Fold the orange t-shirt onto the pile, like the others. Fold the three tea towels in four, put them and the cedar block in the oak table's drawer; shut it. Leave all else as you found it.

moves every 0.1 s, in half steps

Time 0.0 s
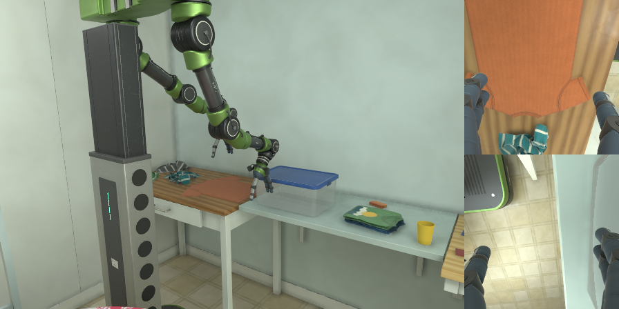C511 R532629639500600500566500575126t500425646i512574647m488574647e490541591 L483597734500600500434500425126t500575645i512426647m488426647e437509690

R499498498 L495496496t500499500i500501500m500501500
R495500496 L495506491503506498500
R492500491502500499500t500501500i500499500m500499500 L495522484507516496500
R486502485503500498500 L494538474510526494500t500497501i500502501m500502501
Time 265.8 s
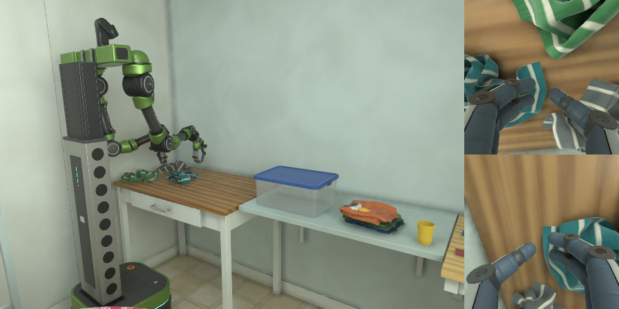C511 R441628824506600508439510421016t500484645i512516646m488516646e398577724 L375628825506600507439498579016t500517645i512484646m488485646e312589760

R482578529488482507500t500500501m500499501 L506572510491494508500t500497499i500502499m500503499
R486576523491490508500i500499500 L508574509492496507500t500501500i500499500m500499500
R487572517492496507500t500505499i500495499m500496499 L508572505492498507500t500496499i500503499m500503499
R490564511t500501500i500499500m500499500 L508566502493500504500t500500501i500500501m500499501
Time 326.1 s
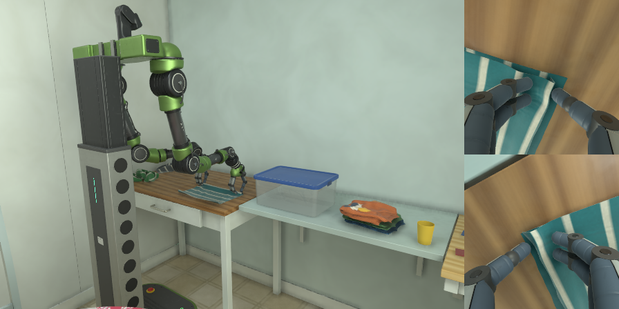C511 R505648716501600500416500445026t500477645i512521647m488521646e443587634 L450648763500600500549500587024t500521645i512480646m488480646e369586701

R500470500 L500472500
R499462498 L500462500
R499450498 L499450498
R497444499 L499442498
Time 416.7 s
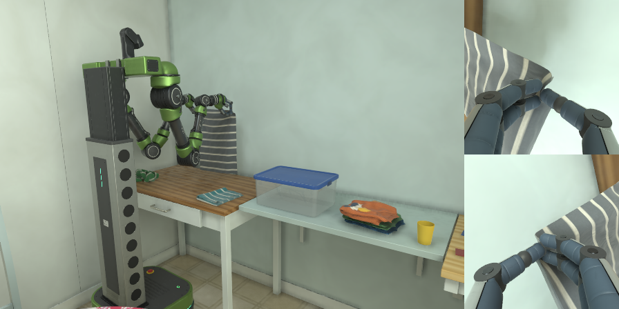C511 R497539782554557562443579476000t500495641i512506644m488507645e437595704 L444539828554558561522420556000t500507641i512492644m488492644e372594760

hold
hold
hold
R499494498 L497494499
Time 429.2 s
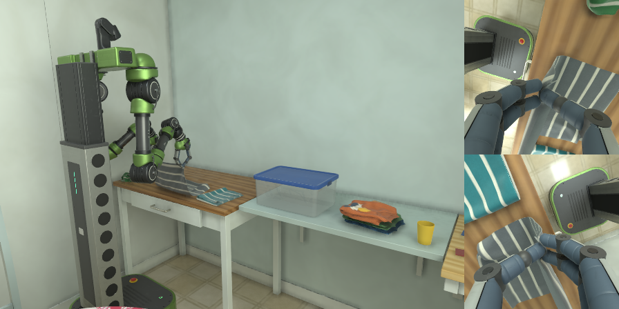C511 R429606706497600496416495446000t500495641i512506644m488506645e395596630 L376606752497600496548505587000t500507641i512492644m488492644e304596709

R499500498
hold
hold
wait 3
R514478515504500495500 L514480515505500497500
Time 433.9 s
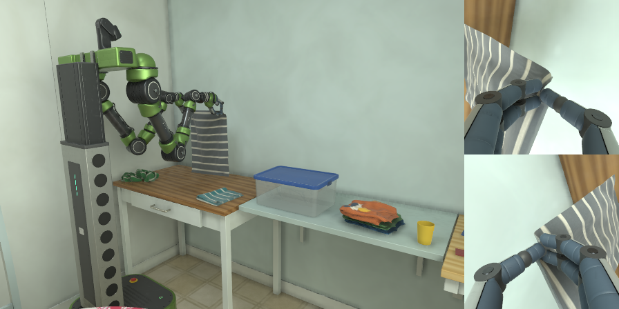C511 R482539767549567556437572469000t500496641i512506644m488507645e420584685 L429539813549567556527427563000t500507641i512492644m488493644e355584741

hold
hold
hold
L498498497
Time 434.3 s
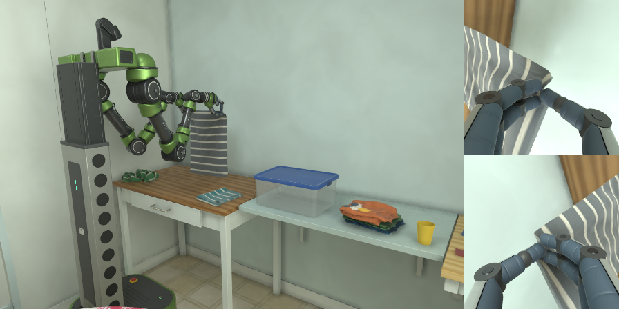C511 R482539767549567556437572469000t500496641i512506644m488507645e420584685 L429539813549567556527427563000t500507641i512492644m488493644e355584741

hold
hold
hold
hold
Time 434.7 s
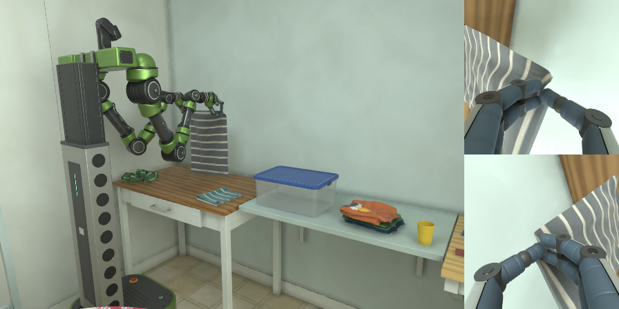C511 R482539767549567556437572469000t500496641i512506644m488507645e420584685 L429539813549567556527427563000t500507641i512492644m488493644e355584741

hold
hold
hold
hold
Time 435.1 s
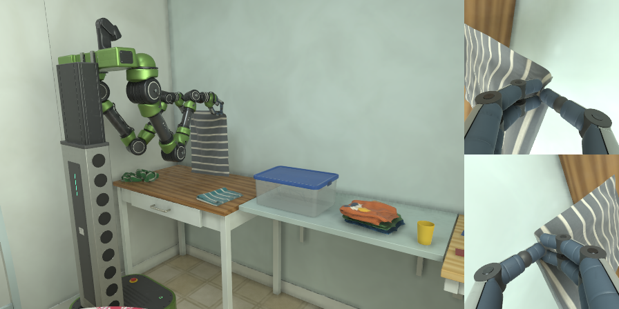C511 R482539767549567556437572469000t500496641i512506644m488507645e420584685 L429539813549567556527427563000t500507641i512492644m488493644e355584741

hold
hold
hold
hold
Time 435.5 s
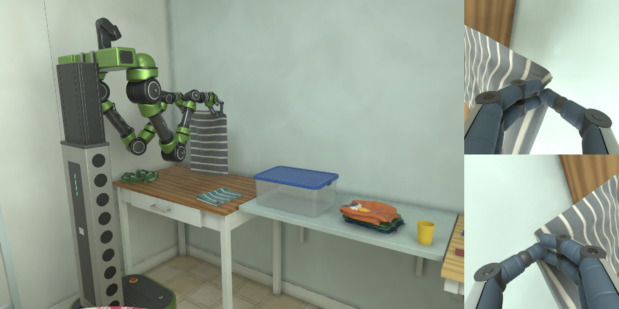C511 R482539767549567556437572469000t500496641i512506644m488507645e420584685 L429539813549567556527427563000t500507641i512492644m488493644e355584741

hold
hold
hold
hold
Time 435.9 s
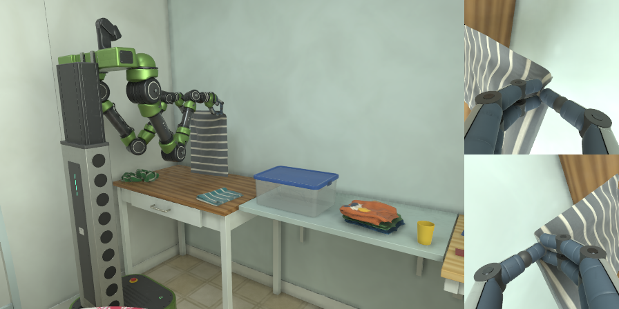C511 R482539767549567556437572469000t500496641i512506644m488507645e420584685 L429539813549567556527427563000t500507641i512492644m488493644e355584741

hold
hold
hold
hold
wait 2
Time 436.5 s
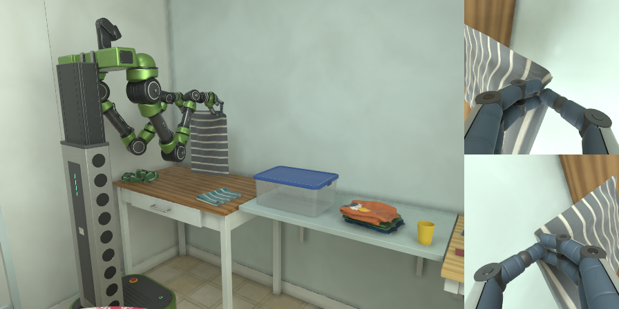C511 R482539767549567556437572469000t500496641i512506644m488507645e420584685 L429539813549567556527427563000t500507641i512492644m488493644e355584741

R498516497498500501500 L498516497498500501500
R496534493497500502500 L495534496498500504500
R492546491496500505500 L493548492496500505500
R490546487496500505500 L490546487496500505500
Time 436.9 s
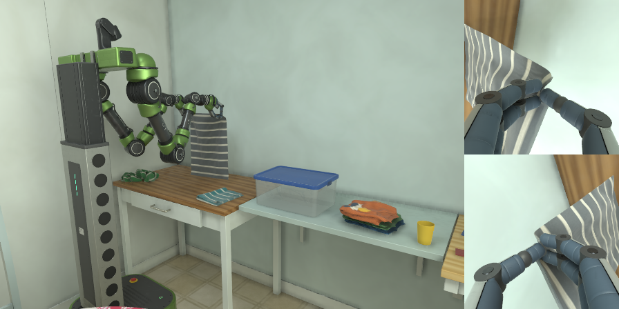C511 R481544766548569555436570468000t500496641i512506644m488507645e419585682 L429544812548568555528429564000t500507641i512492644m488493644e353585740

R482540481494500506500 L483542480494500506500
R476536472491500508500 L475534470491500508500
R466530462489500509500 L466530462489500509500
R461526454487500510500 L459526455487500510500
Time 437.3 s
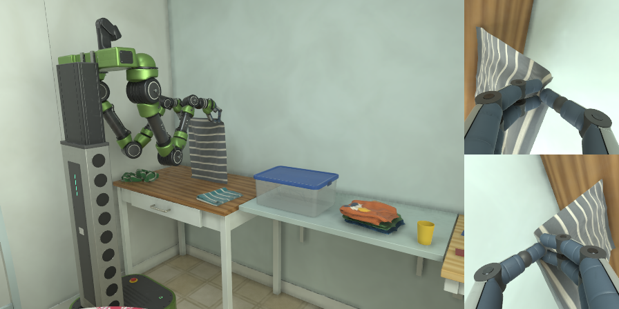C511 R478550763545572552434566465000t500495641i512506644m488507645e417588678 L425550809545572552531432567000t500507641i512492644m488493644e349588737

R457524451487500510500 L458524453487500510500
R459520450487500513500 L460520452487500513500i500515493
R461518454485500514500 L461518454485500514500
R462518455483500515500 L461518454483500515500
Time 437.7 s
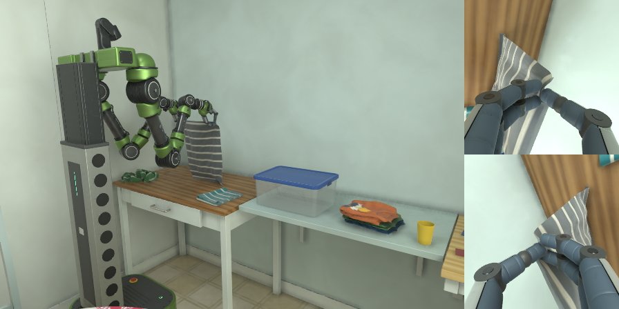C511 R472554755540579547430559461000t500495641i512506644m488507645e414589675 L419554801541579547535440572000t500507641i512492644m488493644e347590734

R462516455483500515500 L461516454483500515500
R461516454483500515500 L459516455485500514500
R460514452485500514500 L459514455485500514500
R458516453485500514500 L459516455485500514500
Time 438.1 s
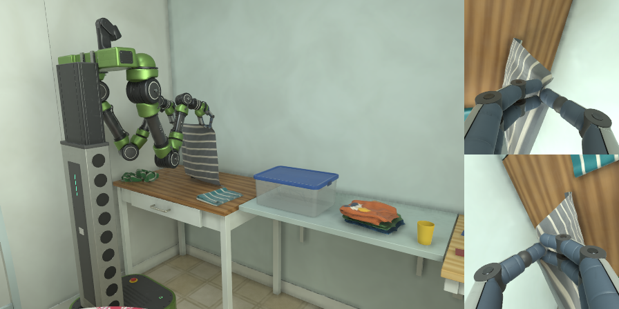C511 R464557746533586538425548455000t500495641i512506644m488507645e413590675 L411557793533586538540450577000t500507641i512492644m488493644e346590733

R459518455485500514500 L460518452483500515500
R461522454482500513500 L460522452483500515500
R461528454482500513500 L460528452483500515500
R460532452483500515500 L458532453483500515500
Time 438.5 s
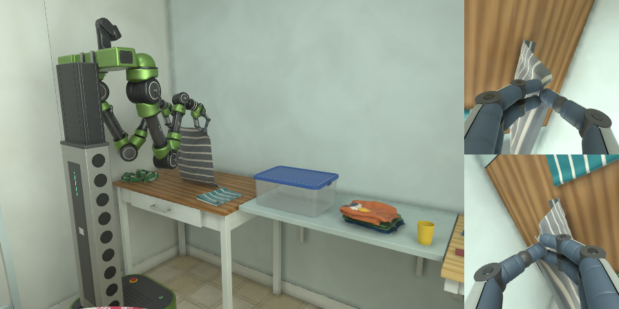C511 R458561739526592530422538451000t500495641i512506644m488507645e412591673 L405561785526592530543461581000t500507641i512492645m488493644e345591731

R457540451483500515500 L458540453483500515500
R457544451483500515500 L458544453483500515500
R457552451483500515500 L459552450483500515500
R459554450483500515500 L459556450483500515500
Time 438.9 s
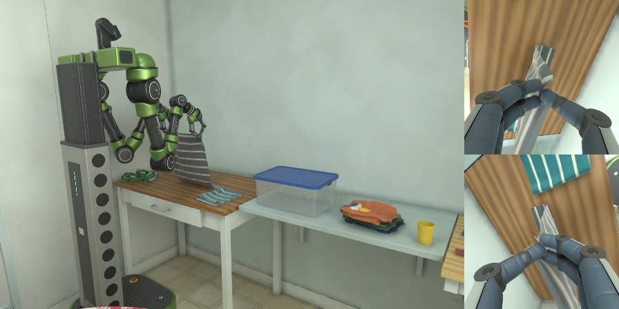C511 R451569731518596521419527448000t500495641i512506644m488507645e409593668 L398569777518596521546472584000t500507641i512492645m488493644e340593728

R459558450483500515500 L459558450483500515500
R459560450483500515500 L458560453483500515500
R458560453483500515500 L458560453483500515500
R459558455483500515500 L459558455483500515500
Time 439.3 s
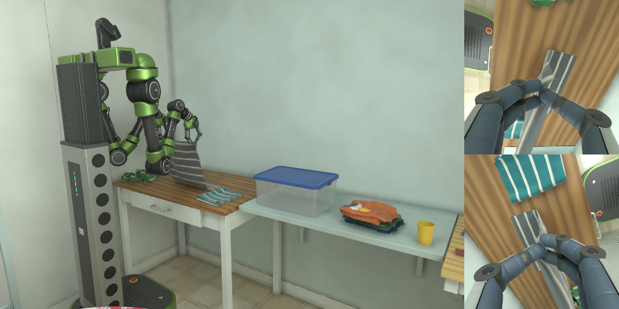C511 R444579723510599512417515446000t500495641i512506644m488507645e405595659 L391579769510599512548484586000t500507641i512492645m488493644e332595723

R461556454485500514500 L461556454485500514500
R462556455486500511500 L462556455486500511500
R462556455486500511500 L462556455487500510500
R462556455487500510500 L462556455487500510500
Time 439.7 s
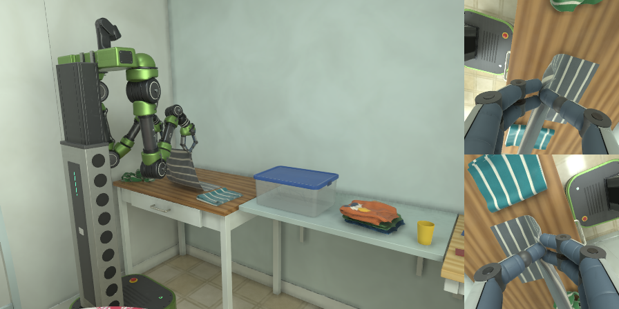C511 R438589716504600504416505445000t500495641i512506644m488506645e401597650 L385589762504600504549495587000t500507641i512492645m488493644e323597718

R463556457488500512500 L462556455488500512500
R463556457488500512500 L463556457488500512500
R465556458488500512500 L464556459488500512500
R466554459487500510500 L465554461487500510500
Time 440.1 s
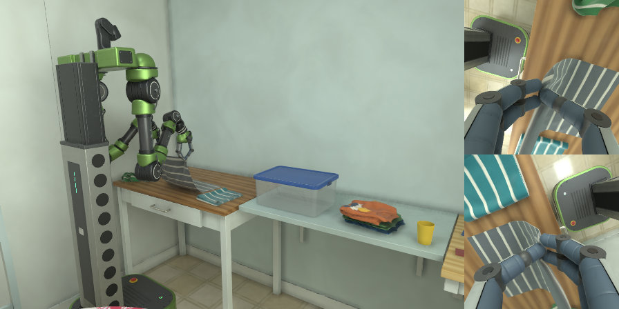C511 R431598709497600497416496445000t500495641i512506644m488506645e398597639 L379598755497600497549503587000t500507641i512492645m488493644e313597713

R467548461487500510500 L466548462487498510500
R466544462487500510500 L466544462487500510500
R467540464489500509500 L470540465489500509500
R470536465491500508500 L470536465491500508500
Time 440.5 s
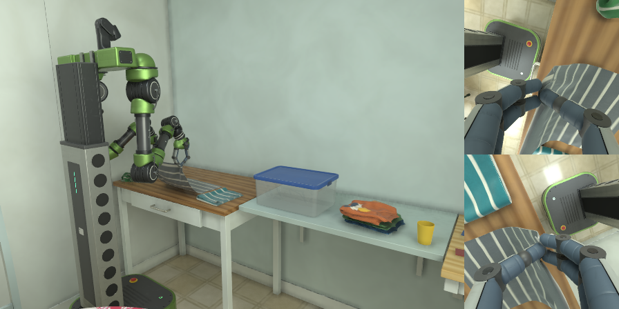C511 R426606703492599490417488446000t500495641i512506644m488506645e395597631 L373606749492599491548512587000t500507641i512492645m488493644e305597710

R472532465492500507500 L471532466491500508500
R473530467492500507500 L472528468492500507500
R474526469492500507500 L473526470492500507500
R475522473492500507500 L476524472492500507500
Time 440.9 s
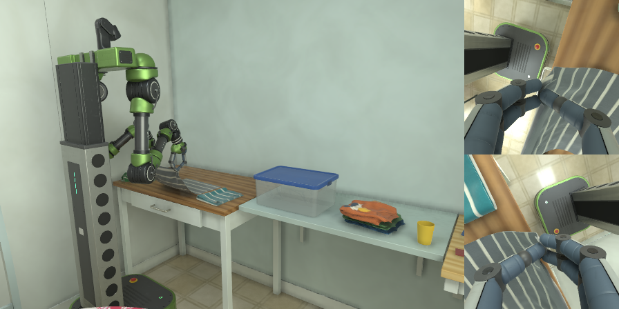C511 R422611697488598486417483447000t500495641i512506644m488506645e393596625 L369610743488598486547518586000t500507641i512492645m488493644e299596707

R482516481 L483516480
hold
R497502495
hold
hold
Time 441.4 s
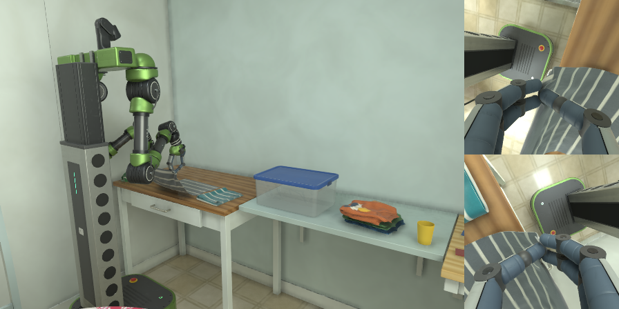C511 R420612696487598484418480447000t500495641i512506644m488506645e393595622 L367612741486598484547520586000t500507641i512492645m488493644e296595707

hold
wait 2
R510492513503500498500 L510492513504500495500
R520486525508502493500 L520486525508500493500
R529482536511502491500 L527482537511500491500
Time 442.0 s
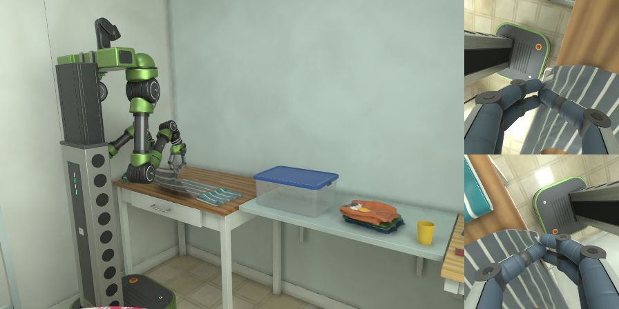C511 R421611697488598486417482447000t500495641i512506644m488506645e393595623 L368611743488598486548518586000t500507641i512492645m488493644e298595707

R532482542512500488500 L532482542513500490500
R532486542512500488500 L533486543513500490500
R532490542513500487500 L534490545513500487500
R532494542514502489500 L534494545513502487500
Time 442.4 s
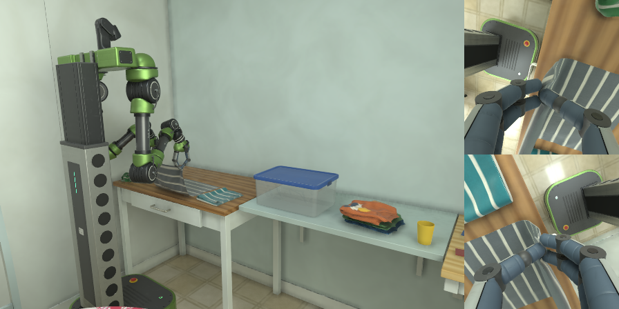C511 R428609705495600493416492446000t500495641i512506644m488506645e394596628 L375609751495600494549508587000t500507641i512492645m488493644e302596708

R533498543516502488500 L534498545515502486500
R533502543515502486500 L537502546515502486500
R534504545517502485500 L538504547517502485500
R534506545515502486500 L538506547517502485500
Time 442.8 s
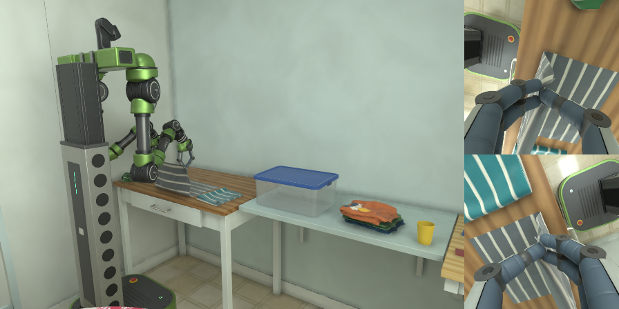C511 R433609713502600502415503447000t500495641i512506644m488506645e395597631 L381609759502600502550497587000t500507641i512492645m488493644e305597709

R534508545515502486500 L536508548515502486500
R533514543515500486500 L535514547515500486500
R533524543515500486500 L534522545515500486500
R533536543515500486500 L533536543515500486500
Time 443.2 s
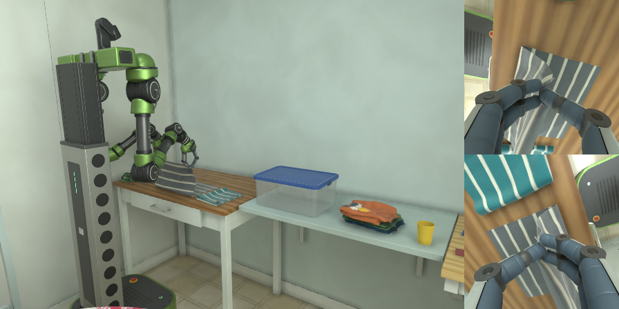C511 R439612721509599510416513448000t500495641i512506644m488506645e395597632 L388612768509599510550486586000t500507641i512492645m488493644e306597709

R533548543515500486500 L533548543515500486500
R532558542515500486500 L532558542513500487500
R532562542515500486500 L532564542513500487500
R531564540514500489500 L531564540513500487500
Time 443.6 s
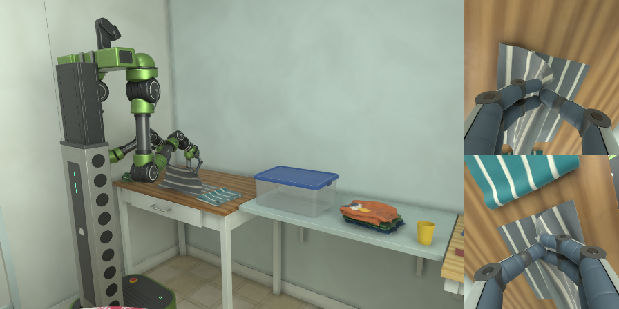C511 R445621728517597518417523449000t500495641i512506644m488506645e395597631 L393621775516597517548477584000t500507641i512492645m488493644e305597708

R533562539514500489500 L531562540515500486500
R532558537514500489500 L530558538515500486500
R530554538513500487500 L530554538514500489500
R529550536513500487500 L529550536513500490500
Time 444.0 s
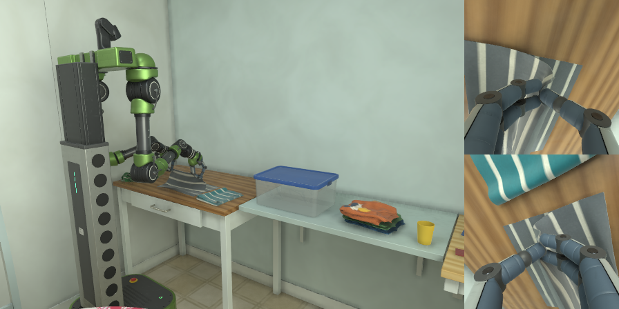C511 R451631735522594525419532451000t500495641i512506644m488506645e395597632 L399631782523594525547467582000t500507641i512492645m488493644e305597708

R527550537512500488500 L529548536513500490500
R528548535513500490500 L528548535512500488500
R527546533513500490500 L527546533512500488500
R525542530513500490500 L525542530512500488500
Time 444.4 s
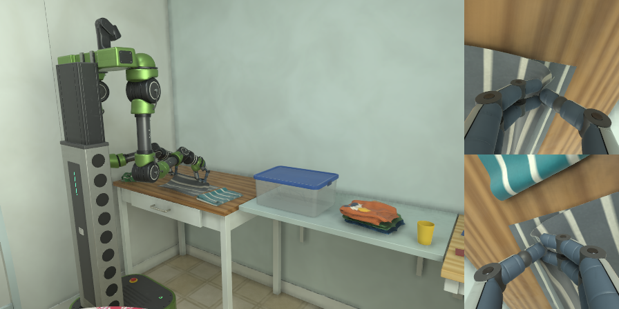C511 R456639741528591531421540454000t500495641i512506644m488507645e396597634 L404639788528591531544459580000t500507641i512492645m488493644e308597709

R521536527512500488500 L523536526512500488500
R519530524 L521532523509500492500
R517526520508500493500 L517528520508500493500
R516522519506500494500 L516522519506500494500
